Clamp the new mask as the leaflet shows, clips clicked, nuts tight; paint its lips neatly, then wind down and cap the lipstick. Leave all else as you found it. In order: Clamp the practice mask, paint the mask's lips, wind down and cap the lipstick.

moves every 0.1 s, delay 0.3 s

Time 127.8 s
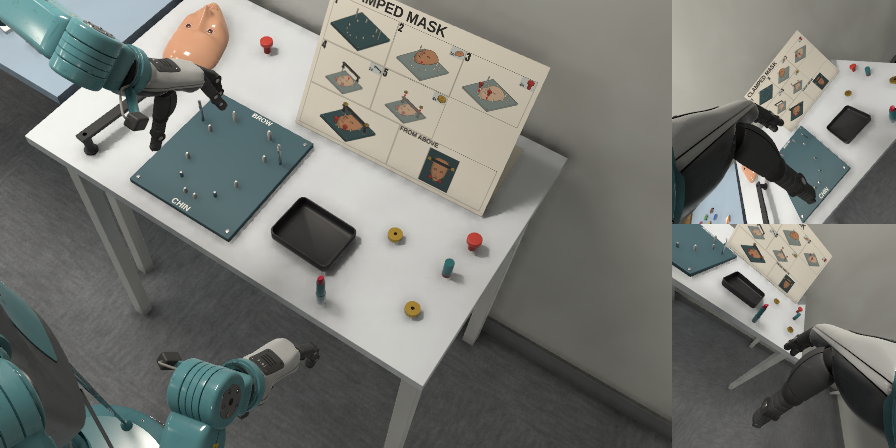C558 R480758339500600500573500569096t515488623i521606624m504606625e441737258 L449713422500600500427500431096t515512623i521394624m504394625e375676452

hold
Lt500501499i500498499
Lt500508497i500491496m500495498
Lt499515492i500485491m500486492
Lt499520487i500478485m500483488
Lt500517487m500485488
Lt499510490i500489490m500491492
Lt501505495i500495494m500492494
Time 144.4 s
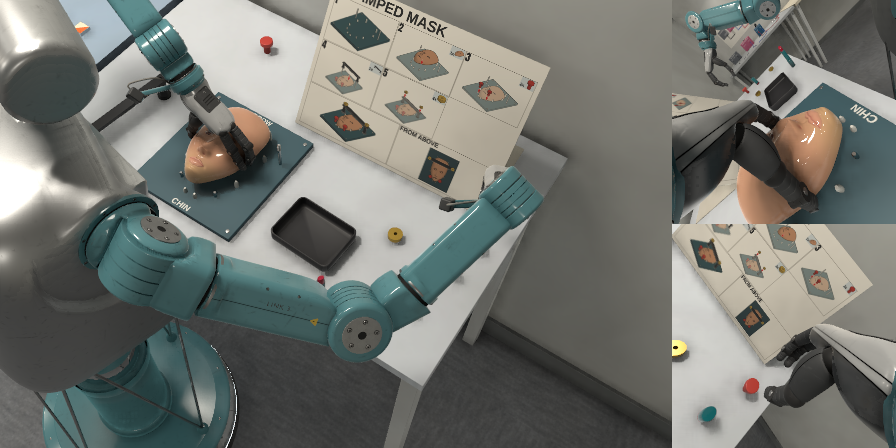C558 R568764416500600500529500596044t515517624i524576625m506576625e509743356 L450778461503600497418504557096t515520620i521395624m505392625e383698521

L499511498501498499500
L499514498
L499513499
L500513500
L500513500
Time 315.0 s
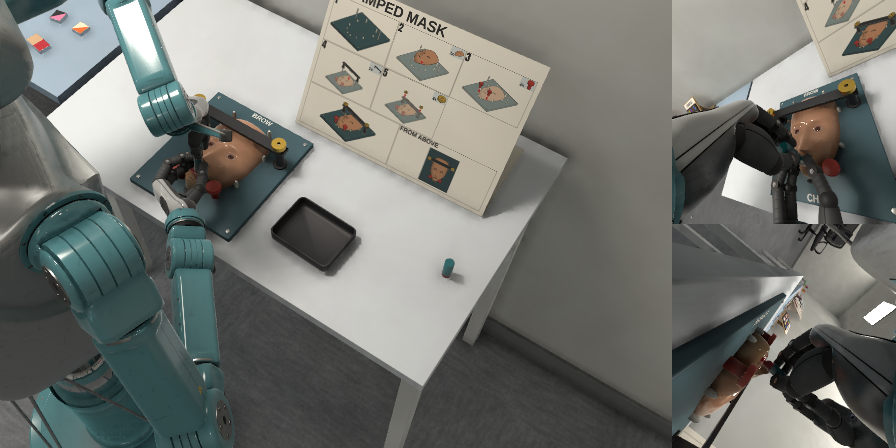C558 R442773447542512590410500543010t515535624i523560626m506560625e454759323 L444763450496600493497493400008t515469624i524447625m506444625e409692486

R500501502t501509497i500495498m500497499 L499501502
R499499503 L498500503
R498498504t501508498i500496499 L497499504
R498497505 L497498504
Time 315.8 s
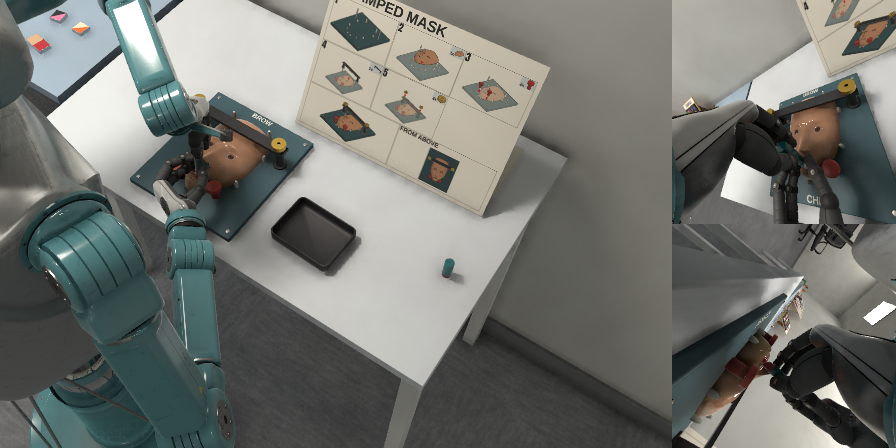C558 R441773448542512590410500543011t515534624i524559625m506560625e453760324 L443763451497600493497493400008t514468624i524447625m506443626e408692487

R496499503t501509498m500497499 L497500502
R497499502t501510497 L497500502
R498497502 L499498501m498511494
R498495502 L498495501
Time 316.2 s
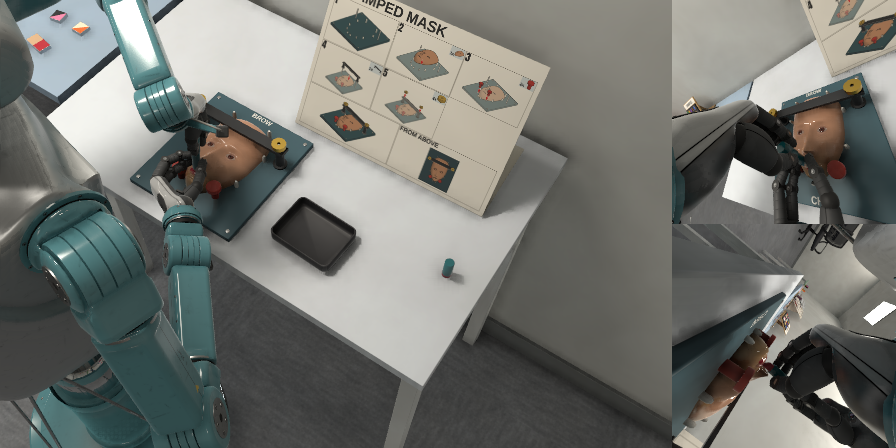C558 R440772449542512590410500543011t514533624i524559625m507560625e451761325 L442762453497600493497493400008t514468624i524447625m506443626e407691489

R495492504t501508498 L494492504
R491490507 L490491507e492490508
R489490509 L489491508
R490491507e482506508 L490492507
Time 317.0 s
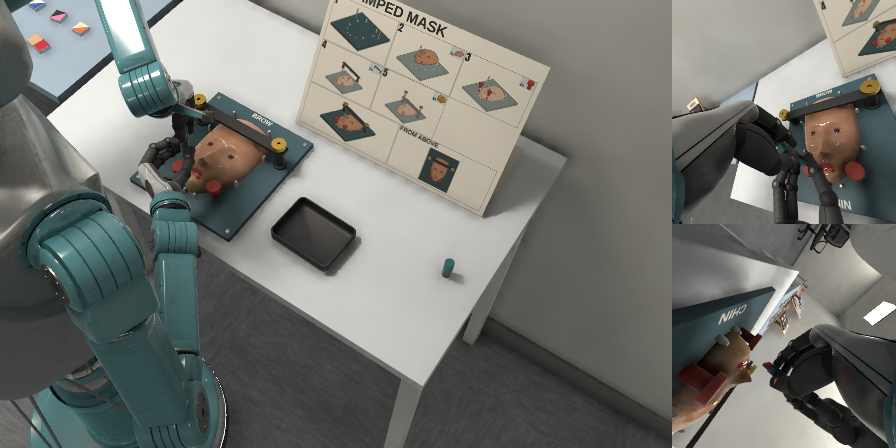C558 R434767453542512590410500543011t515534624i524559625m507560625e442764329 L436757456497600493496493400008t515469624i524447625m506444625e402687493

R501501499 L501502499
R505504495t501508498 L505505495
R509508491m500497499 L509508491
R512510488t501509497i499496499m500496499 L512510488
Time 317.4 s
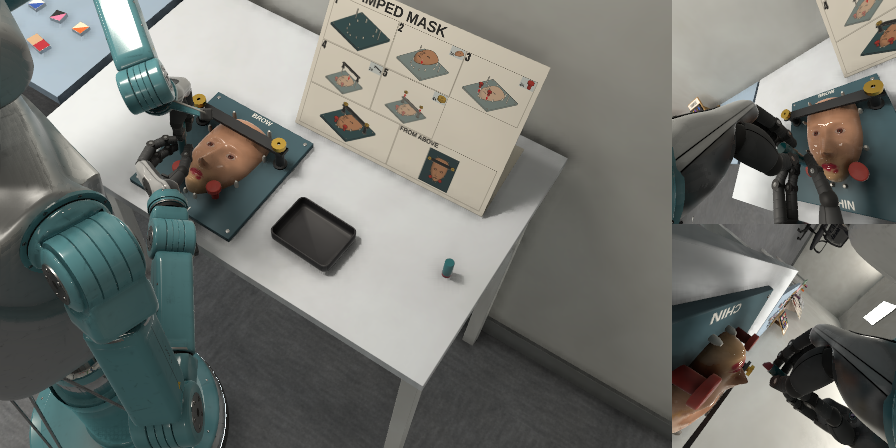C558 R434767453542512590410500543011t515534624i524559625m506560625e442764329 L436757457497600493497493400008t515469624i524447625m506444625e402687493

R512511487 L512511488
R511510488 L511511488t502485495m500511494
R509509491 L509509490
R505506495t500507498 L506506495
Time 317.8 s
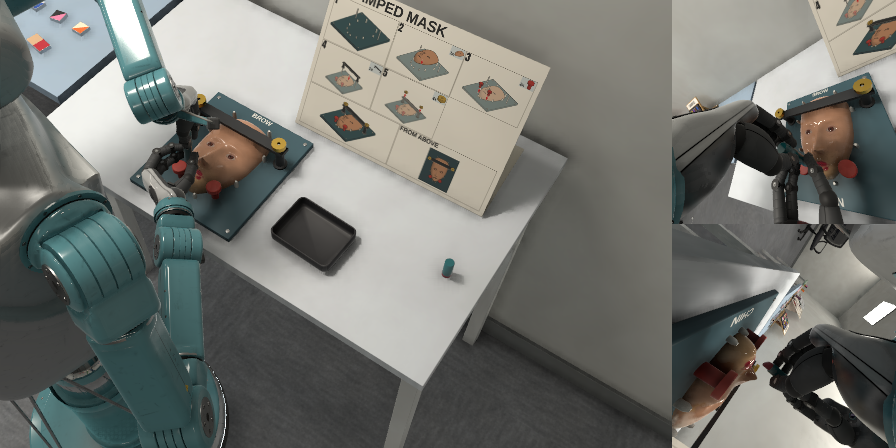C558 R437770450542512590410500543011t515534624i524560625m506560625e447762326 L439760453496600493497493400008t515469624i524447625m506444625e405689490

R501504498 L502504499
R500503500
R500501501 L499501500
R498500501 L497500501
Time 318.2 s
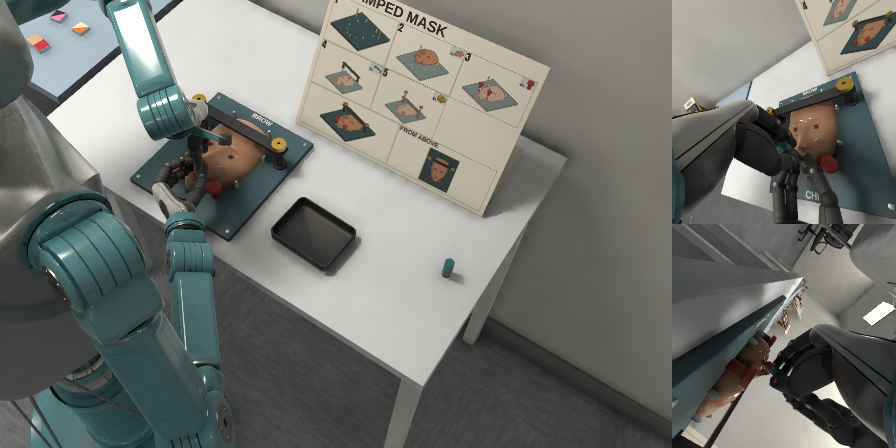C558 R441773446542512590410500543010t515534624i524560626m506559625e454759323 L443763449496600493497493400008t515469624i524447625m507444625e409692486

R496499502m500498499 L496499501
R495498503 L495499502
R495498503i500497499 L495499502
R495499503 L496499502
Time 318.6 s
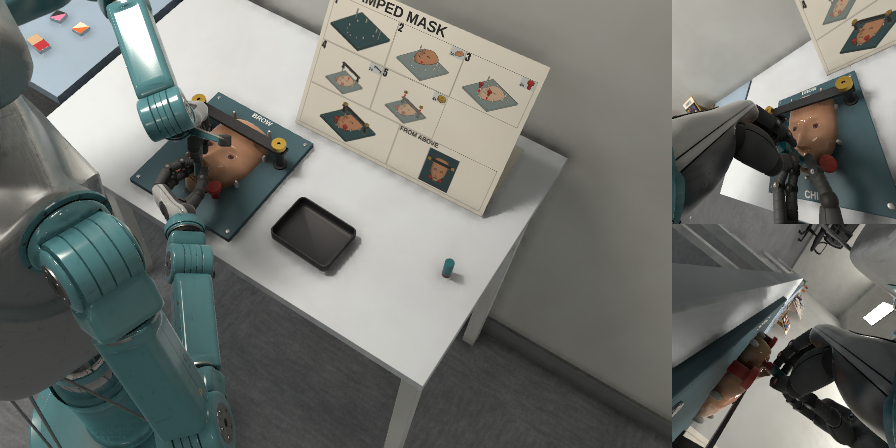C558 R440774446542512590410500543010t515534624i524559625m506559625e453759323 L442764449497600493496493400008t516469624i524447625m507444625e408692486

R496499503 L496500502
R496500503 L496500503
R497499503 L497499503
R498497502t501509497i499497499 L499497501
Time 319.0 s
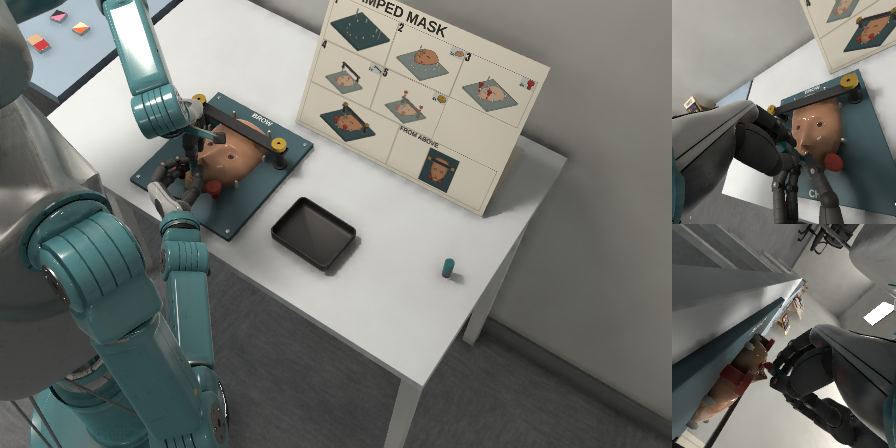C558 R439773447542512590410500543010t515534624i524559625m506559625e451760323 L441763450497600493496493400008t516468624i524447625m507444625e408692487

R498494503 L499495502
R496492507 L496492506
R494489511t501510497i499496499m500497499 L493489511
R492488513t501511497i499495499m500496499 L492488513e489488511
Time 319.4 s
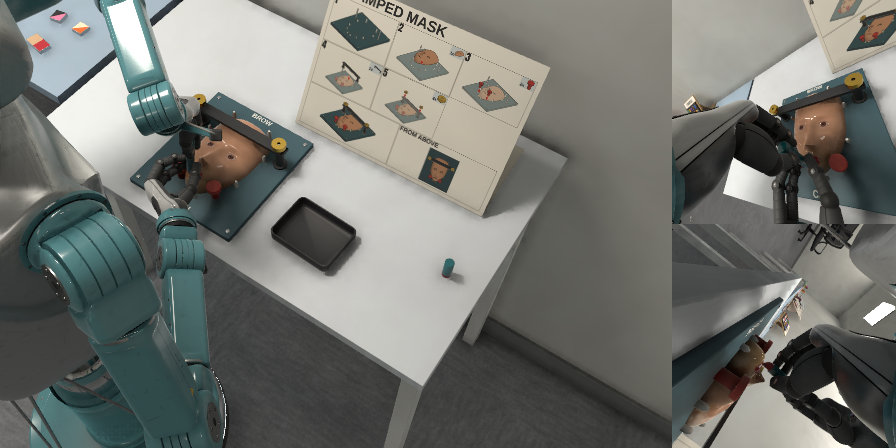C558 R437773448542512590410500543011t515534624i524559625m506559625e449761324 L439763451497600493497493400008t516468624i524447625m507444625e407692488

R493490511 L493490512
R496494506
Rt500509497 L499499502
Rt500508498i499496499m500497499 L500500500
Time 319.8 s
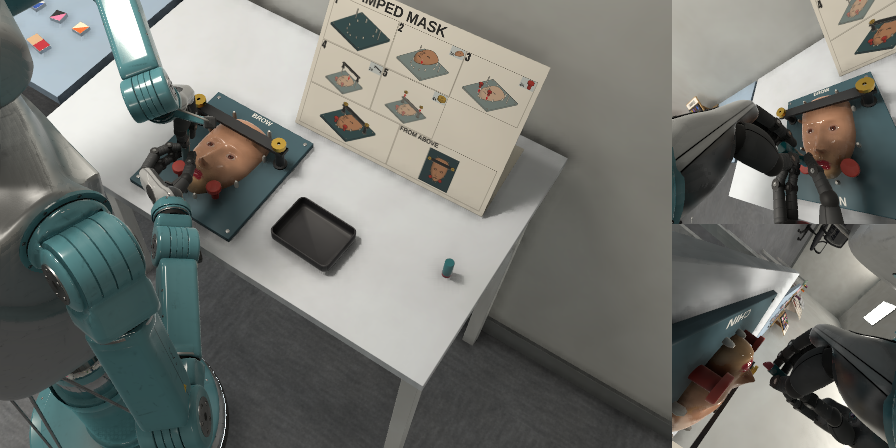C558 R435768452542512590410500543010t515534624i524559626m506560625e443764329 L437758456497600493496493400008t516468624i524447625m507444625e402687493

Rt500507498m500498499
R501501499t500506499i500497499 L501501498
R506505495t500505499m500499500 L506505495
R511509492i500498499 L511510492
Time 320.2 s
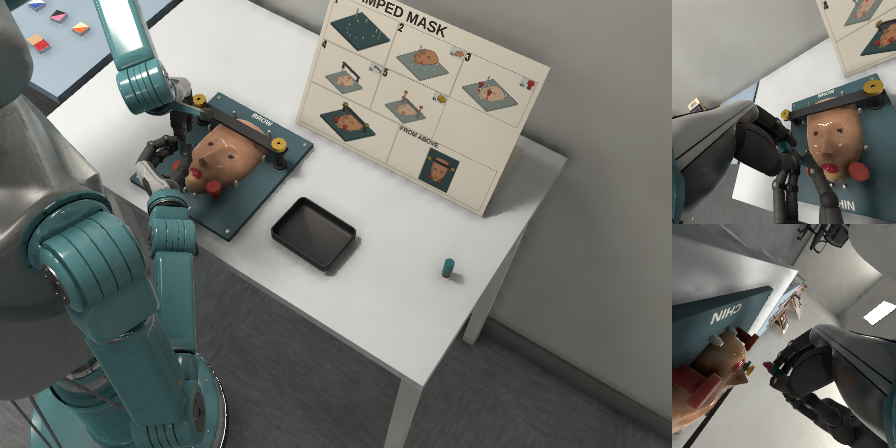C558 R434767453542512590410500543010t515534624i524559626m507560625e443764329 L436757457497600493497493400008t516469624i524447625m507444625e402687493

R514512489t500504499 L514512489
R515512489t500503499i499499499m500499499 L515512489t499485496
R514512489t500502499 L514512489
R511510491 L512510491
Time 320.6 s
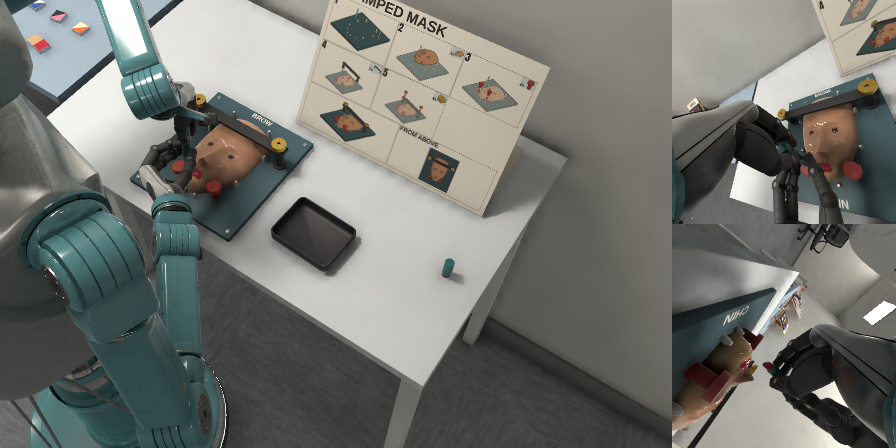C558 R436769451542512590410500543011t515534624i524560626m507560626e446763327 L438759455496600493497493400008t516468624i524447625m507444625e404688491

R506507495t500505499i500497500 L506507495
R503505499t501509497i500495499m499497499 L501505499
Rt501513496i499493498m499495498
R500502501t502511497
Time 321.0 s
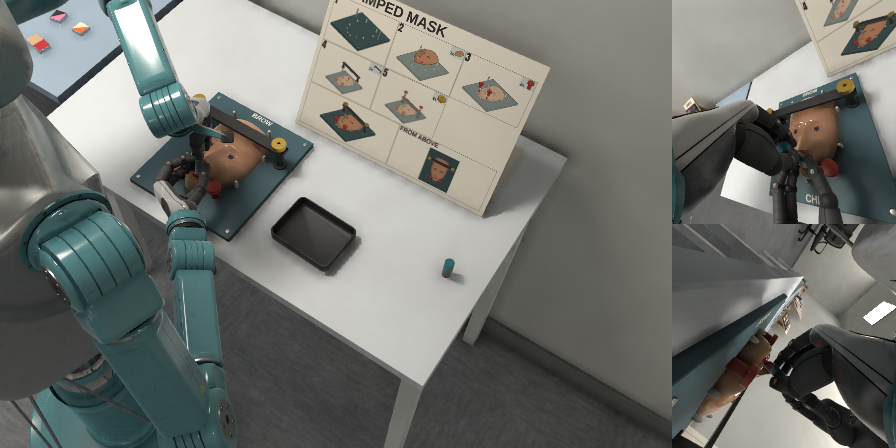C558 R442774447542512590410500543012t515533624i524560625m507560625e455758323 L444764450496600493497493400008t515469624i524447625m507444625e409692486

R498499501t502510497i499495498m500496499 L498501501
R496498502m500497499 L497499502
R495497502t502510497i499496499 L495498502
R495496502i499497499m500498499 L495498502
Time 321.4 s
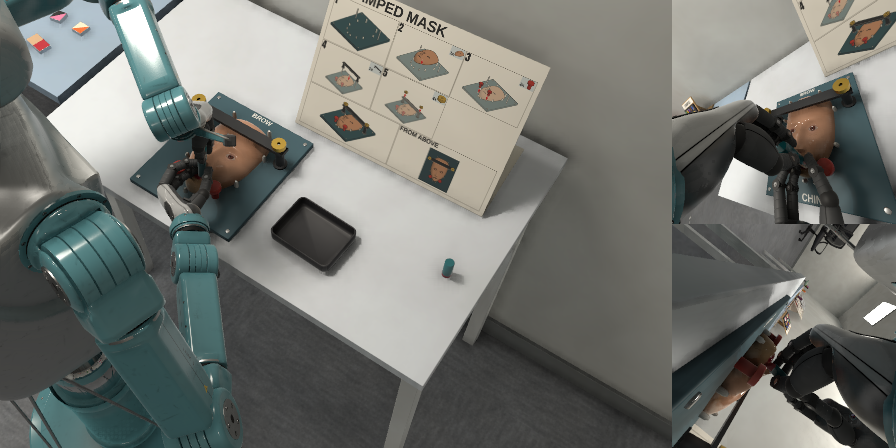C558 R443775446542512590410500543010t514534624i524559625m506559625e456758323 L445765450497600493496493400008t515469624i524447625m507444625e409693485

R494496502t502510497 L495498502
R494496502 L495498503
R495497502 L495499503
R495498502 L495499503
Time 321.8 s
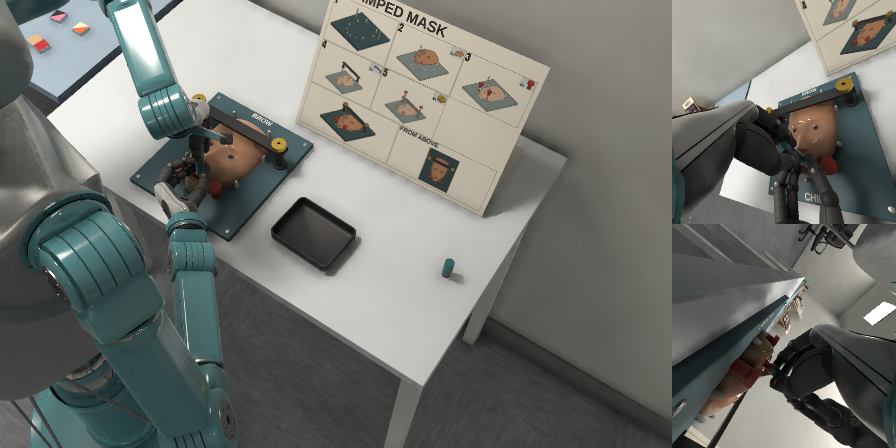C558 R441774447542512590410500543010t515534624i524559625m506559625e453759324 L443764450497600493496493400008t515469624i524447625m507444625e408692487

R496499502e491504502 L495500503
R496499503 L495500503
R496499503t501511497i499495499m500497499 L495501503
R496500503 L496501503e498496502
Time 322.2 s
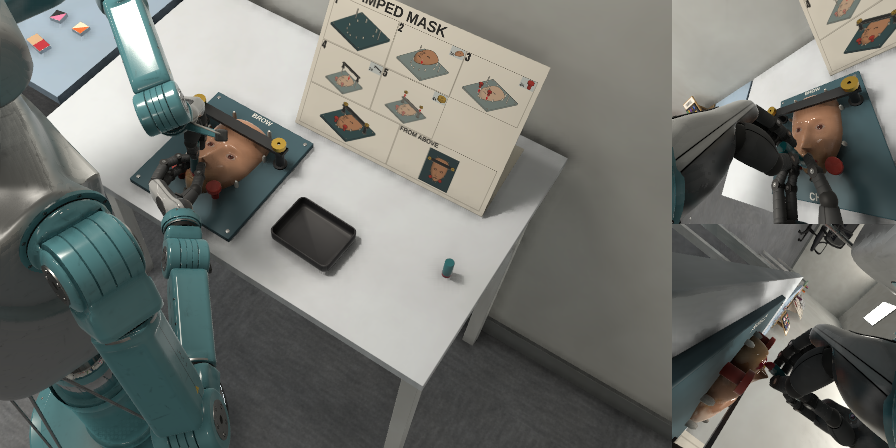C558 R439773448542512590410500543010t515534624i524560625m506559625e450760324 L441763451497600493496493400009t515469624i524447625m507444625e407692488

R496501503i499494498 L496501503
R496501503t500509497 L496502504
R497501503t500508498i500494498 L497502504
R498501504t500507498i500495499 L497502504
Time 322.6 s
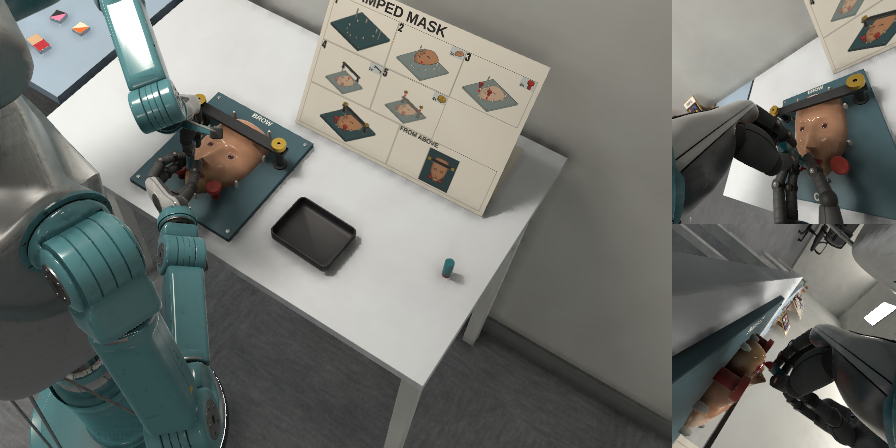C558 R437773449542512590410500543010t515535624i524560626m506560625e448761326 L439763452497600493496493400009t515469624i524447625m507444625e406691489

R498502504 L498503503
R498501503i499496499m500498500 L498502503
R499498501t500506498 L499498502t501484495m499510495
R499494501i499497499m500499500 L500495501
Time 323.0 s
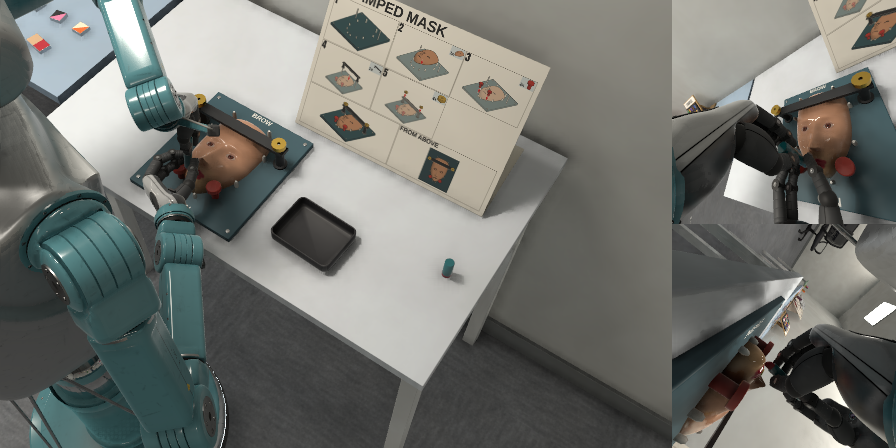C558 R436774451542512590410500543010t515534624i525560626m507560625e447762327 L438763454497600493497493400009t515469624i524447625m507444625e405691490

R498490502t500504499 L499491502
R497487504 L497488504
R496486504 L496487505
R497488504 L496489504
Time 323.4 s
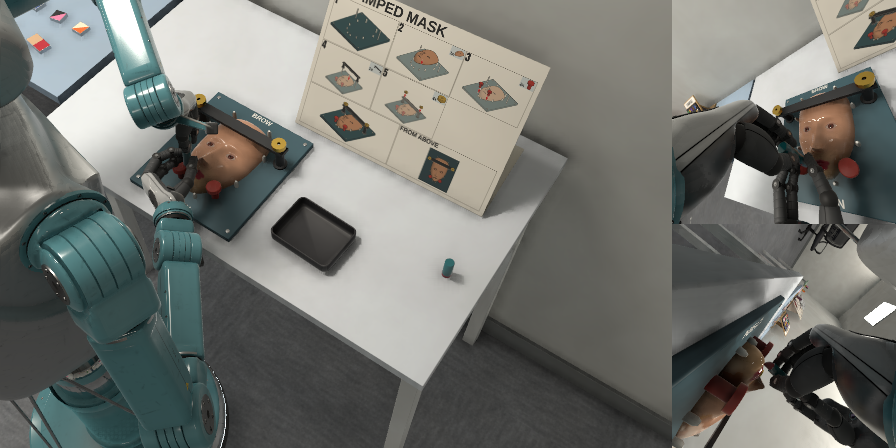C558 R436773452542512590410500543011t515534624i524560626m507560625e446763328 L438763455497600493496493400008t515469624i524447625m506444625e404690491

R498493502 L498494502
Rt500504499
L500500500
hold
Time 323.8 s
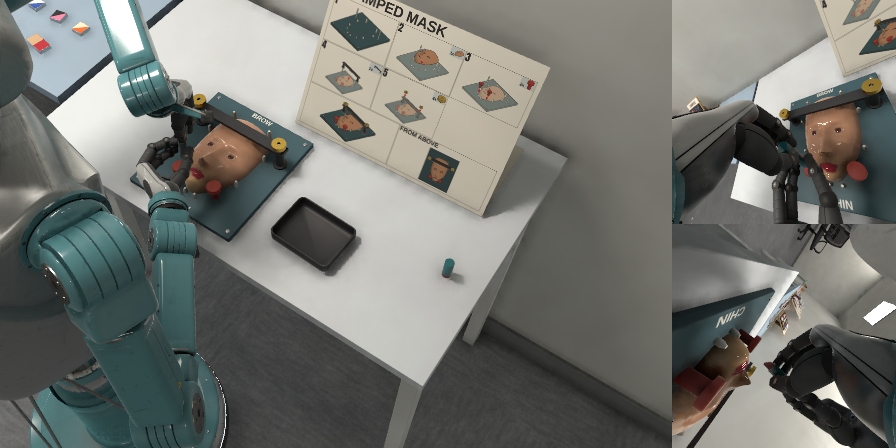C558 R434768453542512590410500543011t515534624i524560626m507560626e442764329 L436758456497600493496493400008t515469624i524447625m506444625e402687493

R501501499 L501502499
R505506495 L504507495
R508511491 L507511491
R509513489 L509513490
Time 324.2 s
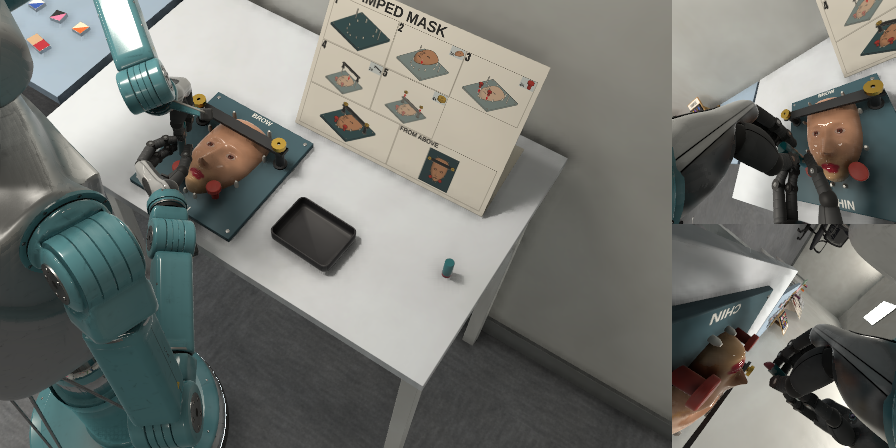C558 R434767453542512590410500543011t515534624i524560626m507560626e442764329 L436757457497600493497493400008t515469624i524447625m506444625e402687493

R507512491 L508512491
R504508495 L504509495
R501504498 L501505498
hold
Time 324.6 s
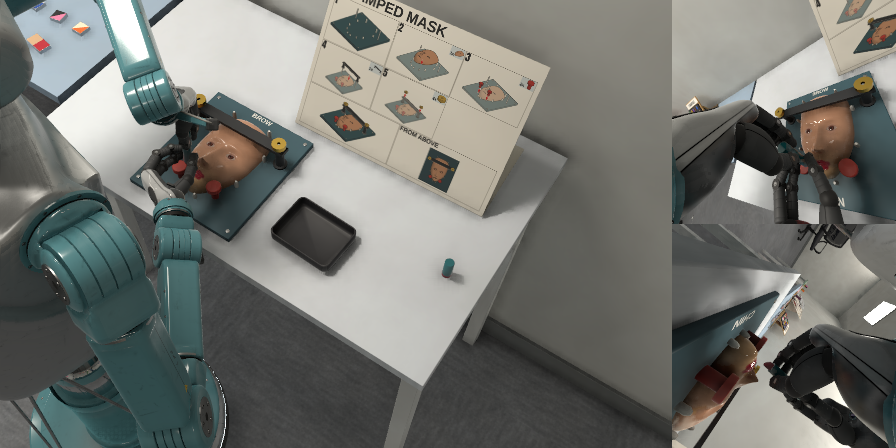C558 R437772450542512590410500543011t515534624i524560626m507560626e448761325 L439761453496600493497493400008t515469624i524447625m506444625e406691489

R499501500 L499502501
R498501501 L498502502
R497502503 L497502503
R496502503 L497503504
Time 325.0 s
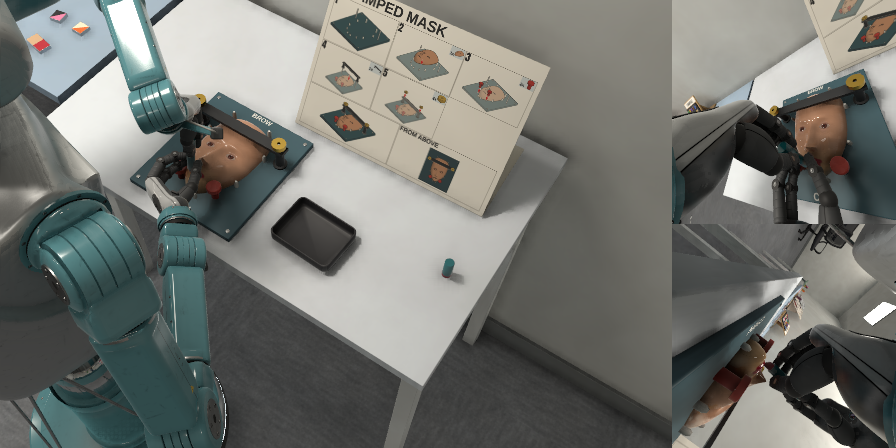C558 R438773449542512590410500543011t515534624i524560626m507560625e449761325 L440763452497600493497493400008t515469624i524447625m506444625e406691489

R497502504 L497503504
R497502504 L497503504
R498502504 L497503504
R499502503 L498503503
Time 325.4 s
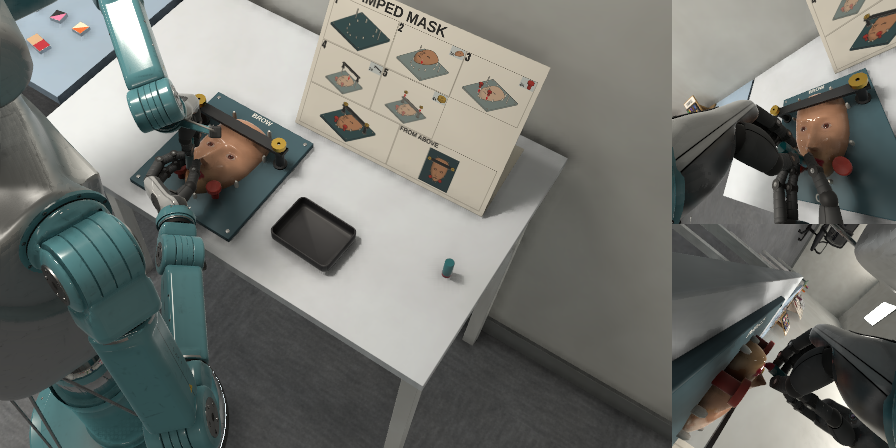C558 R437774450542512590410500543011t515533624i524560626m507560625e448762326 L439763453497600493497493400008t515469624i524447625m506444625e405691490

R499502503 L499503503
L499503503
R500501502 L499502502
R500498501 L499499501
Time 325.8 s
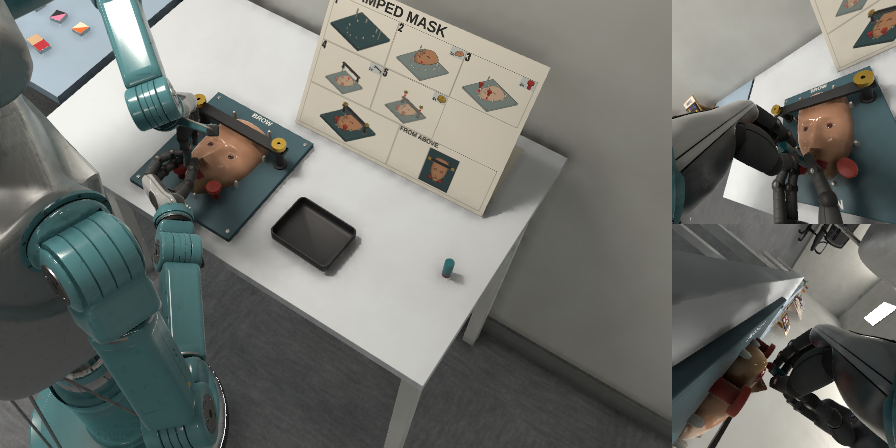C558 R436775452542512590410500543011t515533624i524560626m507560625e447763328 L438764455497600493496493400008t515469624i524447625m506444625e404692491

R500494501 L499495501
R499488501 L498489502e498490502
R497485502 L497485502
R496483502 L497484502
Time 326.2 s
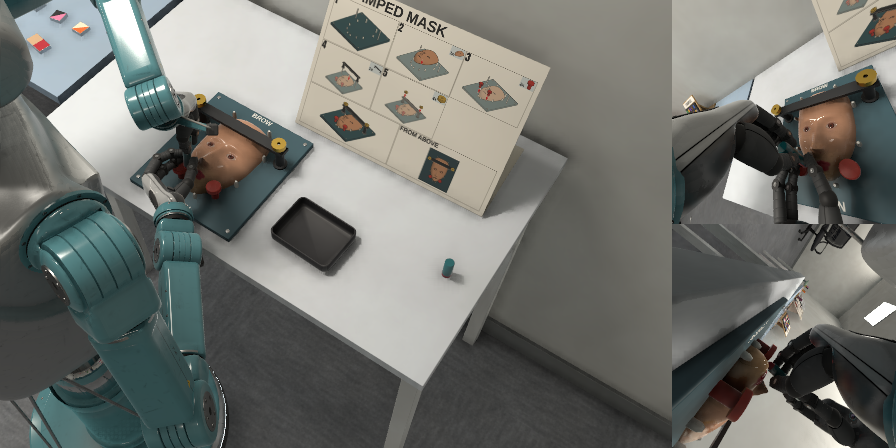C558 R435774452542512590410500543011t515534624i524560626m507560625e447763328 L437764455497600493496493400008t515469624i524447625m506444625e404692492

R497486502 L497487502
R499492501 L499493502
hold
R500499500 L500500500
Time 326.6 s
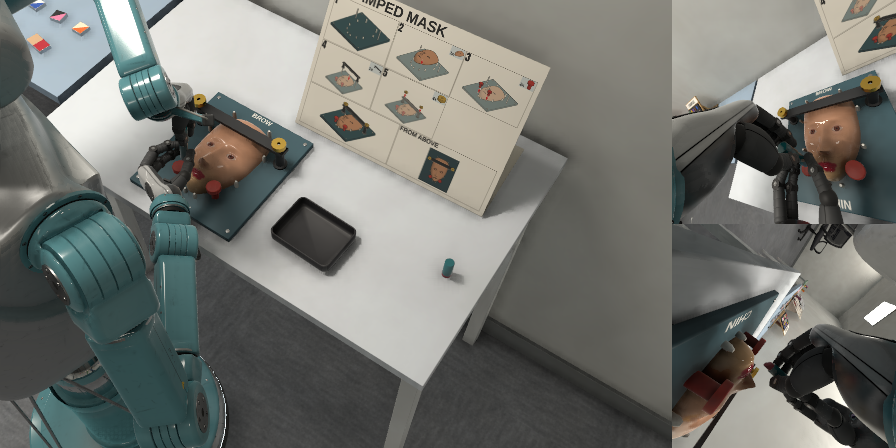C558 R434768453542512590410500543011t515534624i524560626m507560625e443764329 L436758456497600493496493400008t515469624i524447625m506444625e402687493

hold
R501501499 L501502498
R504506494 L504507494
R507511490 L507512490
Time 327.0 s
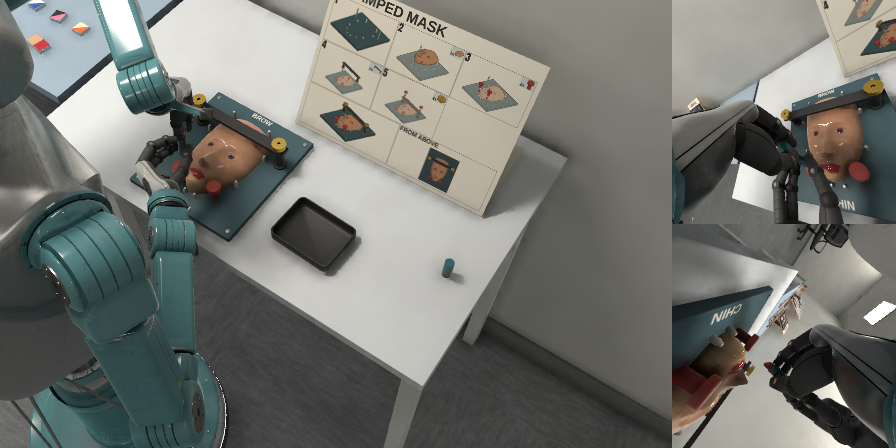C558 R434767453542512590410500543011t515534624i524560626m507560625e442764329 L436757457497600493497493400008t515469624i524447625m506444625e402687493

R509513488 L509514488
R508512489 L508513490
R504509494 L504509494
R501505498 L501505499
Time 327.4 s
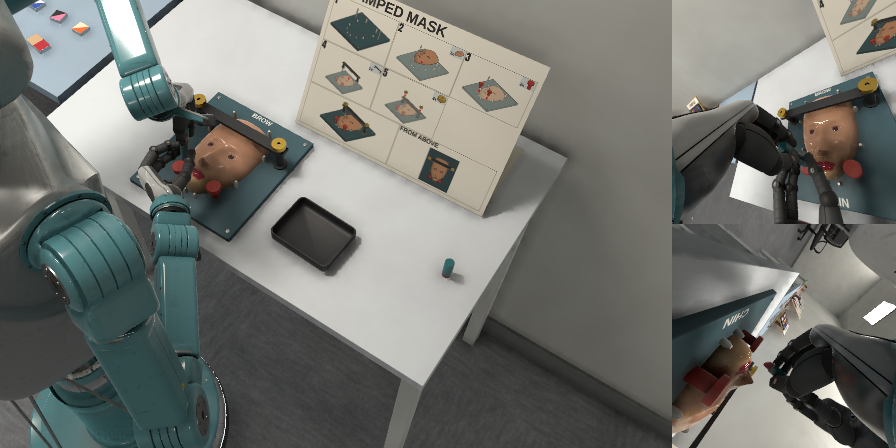C558 R436770451542512590410500543011t515534624i524560626m507560625e445763327 L438760454497600493497493400008t515469624i524447625m506444625e404689491

hold
R500501501
R499500502 L498501501
R498500503 L497501502
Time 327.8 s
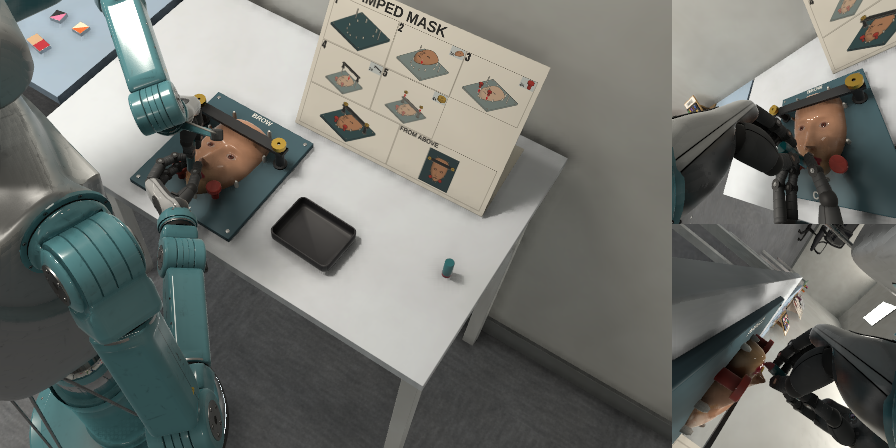C558 R438773448542512590410500543011t515534624i524560626m507560625e450761324 L440763451497600493497493400008t515469624i524447625m506444625e407691488

R497501503 L497502504
R498501504 L497502504
R498501504 L497502504
R498501504 L498502504
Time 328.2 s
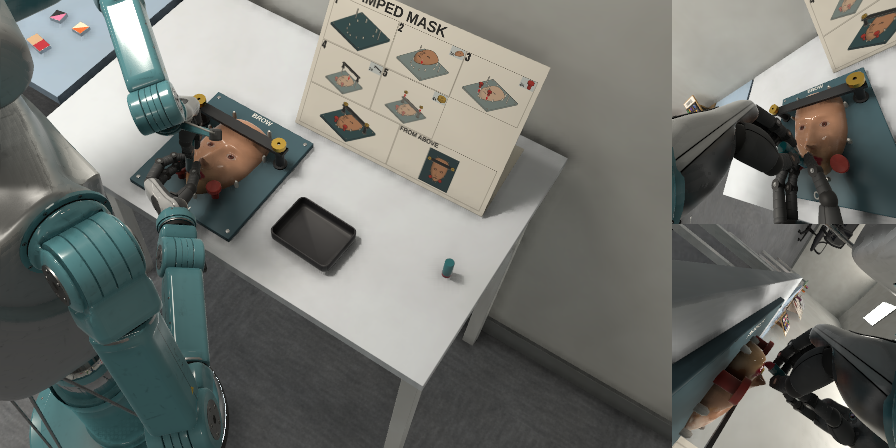C558 R437774449542512590410500543011t515534624i524560626m507560625e449761325 L439764452497600493496493400008t515469624i524447625m506444625e406692489

R499501504 L499502504
L499501503
R500498501 L499498501
R499494501 L499495501
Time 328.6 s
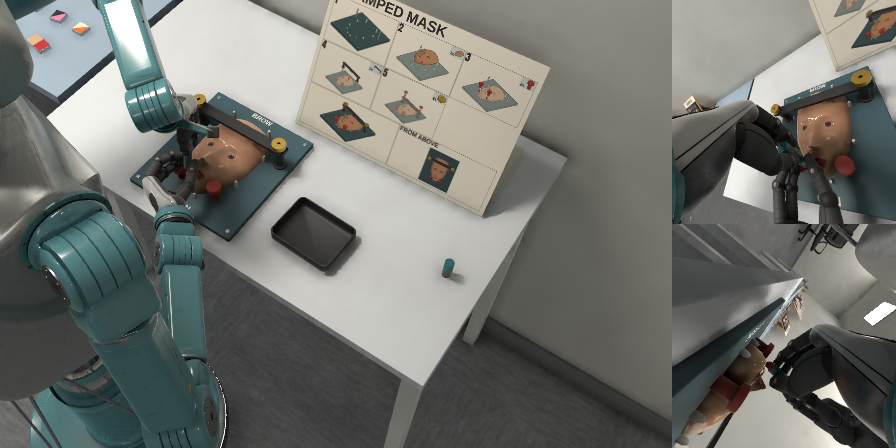C558 R436774450542512590410500543011t515534624i524560626m507560625e448762327 L438764454497600493497493400008t515469624i524447625m506444625e405692490

R498489503e490503502 L498490503
R497486504e487504504 L497487505
R496486505e487504505 L496486505
R496487505 L497488504
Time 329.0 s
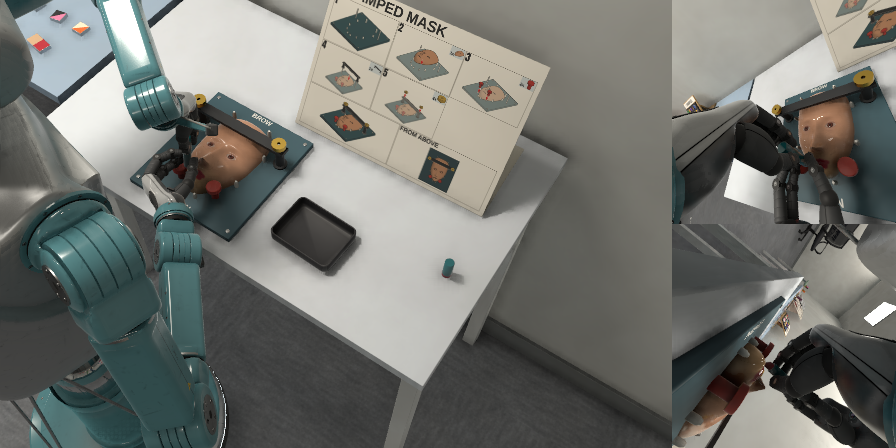C558 R436773451542512590410500543011t515534624i524560626m507560626e447763327 L438763454497600493496493400008t515469624i524447625m506444625e404691491

L498493503
hold
hold
R505504496 L506505496
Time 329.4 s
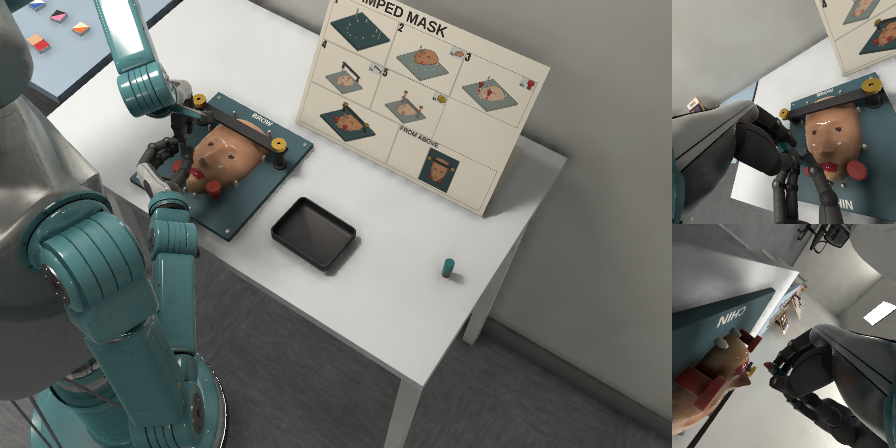C558 R434768453542512590410500543011t515534624i524560626m507560626e442764329 L436758456497600493497493400008t515469624i524447625m506444625e402687493

R510509493 L511510493
R513512491 L513513492e512505487
R512511492 L512512492e510505489
R507508495 L507509495
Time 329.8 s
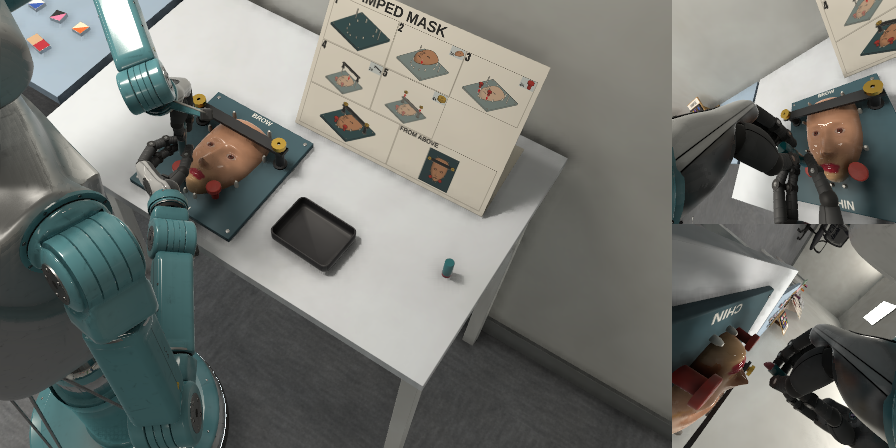C558 R435768452542512590410500543011t515534624i524560626m507560626e445763328 L437758456497600493497493400008t515469624i524447625m506444625e404689492

R503505498 L502506499
hold
R499501500
R498501501 L498501501
